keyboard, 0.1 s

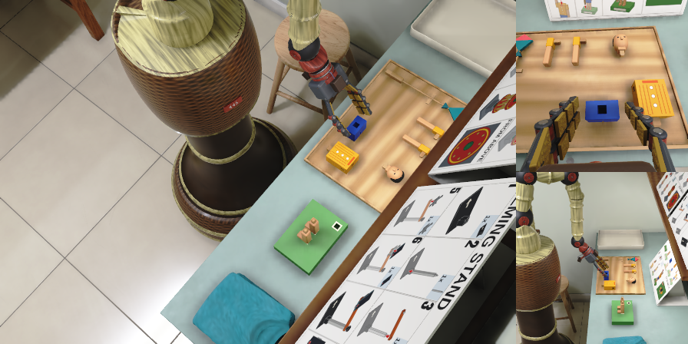R 93 1471 809, 45 81 -37, -64 1 -77, 75. Base. Camera 1541, -11 91 41, 99 12 0

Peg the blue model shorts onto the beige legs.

> d1 f8
